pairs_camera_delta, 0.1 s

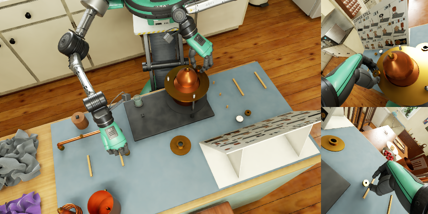R -141 154 909, 6 52 85, 48 73 -48, 9, tips 15 30 125, 15 64 126, 7 43 75, -10 41 66, -21 39 59. L 151 -157 939, 5 57 82, -84 -42 34, 17, tips 15 -30 124, 24 -62 126, 6 -62 125, -10 -42 56, -22 -42 51. Base. Camera 929, -7 -51 -85

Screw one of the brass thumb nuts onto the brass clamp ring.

R: position x=+0 y=+0 z=+0 grip=+1 thumb thumb_x=+0 thumb_y=+0 thumb_z=+0 index index_x=+0 index_y=+0 index_z=+0 middle middle_x=+0 middle_y=+0 middle_z=+0 ring ring_x=+0 ring_y=+0 ring_z=+0 little little_x=+0 little_y=+0 little_z=-1 | L: position x=+0 y=+0 z=+1 rotation rx=+0.2 ry=+0.0 rz=+0.0 grip=+1 thumb thumb_x=+0 thumb_y=+1 thumb_z=+0 index index_x=+0 index_y=-1 index_z=+0 middle middle_x=+0 middle_y=-1 middle_z=+0 ring ring_x=+0 ring_y=+1 ring_z=+1 little little_x=+0 little_y=+0 little_z=+0 | base forward=+0 left=+0 turn_left=+0.0
